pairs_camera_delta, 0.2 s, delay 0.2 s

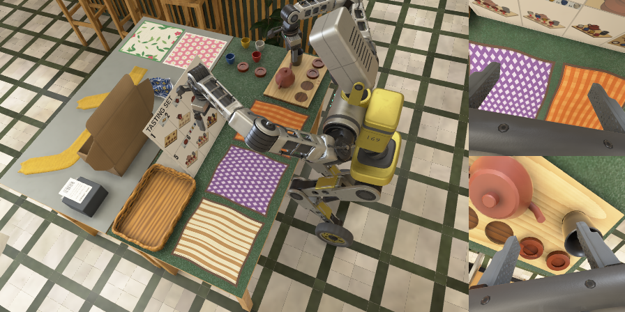R 262 -469 1497, 18 49 85, -29 -80 53, 71. L -94 -152 1239, 10 52 85, 40 -80 44, 110. Base. Camera 1186, -10 -52 -85

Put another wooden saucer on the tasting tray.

R: position x=-72 y=-6 z=+15 rotation rx=+0.4 ry=-0.2 rz=-2.1 | L: position x=+0 y=+0 z=+0 | base forward=+0 left=+0 turn_left=+0.0
